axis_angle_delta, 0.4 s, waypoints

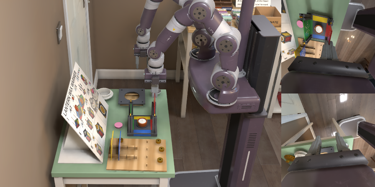R 346 -348 103, 0 0 -100, -100 9 0, 48. L 334 69 197, -1 1 -100, -100 9 1, 2. Base. Camera 552 1551 1213, -9 -82 -56, -100 9 1

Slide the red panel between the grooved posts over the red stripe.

right position: 0.0 0.0 0.0
left position: -0.1 0.0 -0.9; rotation: 0.28 -0.95 0.11 0.1; gripper: 0.0
base: 0.0 0.0 0.0
